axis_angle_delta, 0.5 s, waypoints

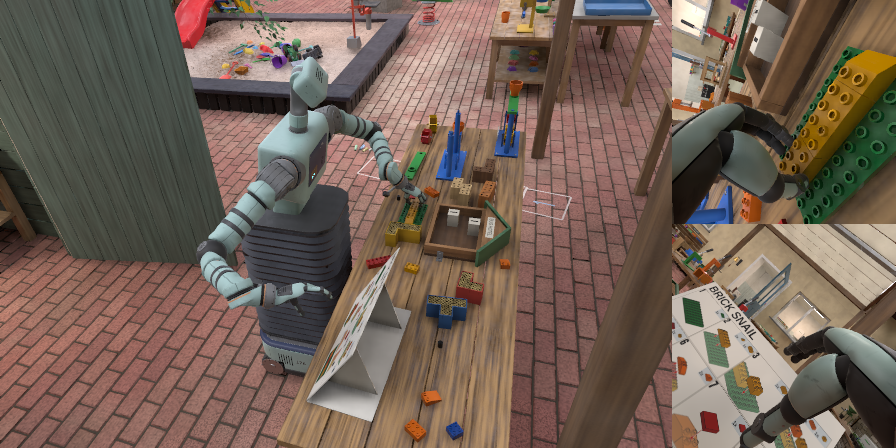R 298 -600 1003, 57 23 -79, 73 29 61, 81, tips 13 -10 103, 18 89 104, 3 90 105. L 421 255 772, 4 30 -95, -100 2 -3, 31, tips 12 -18 104, 20 -61 105, 5 -62 104. Base. Camera 694 -1442 1946, -28 75 -59, 95 30 -7

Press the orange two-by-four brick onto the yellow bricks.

right position: 0.0 0.0 0.0; thumb: 0.0 0.0 0.0; index: 0.0 0.0 0.0
left position: 0.1 1.2 11.3; rotation: -0.64 -0.04 0.77 18.3; gripper: 4.3; thumb: 0.1 0.6 0.1; index: 0.0 -0.6 0.0; middle: 0.0 -0.5 0.1
base: 0.0 0.0 0.0
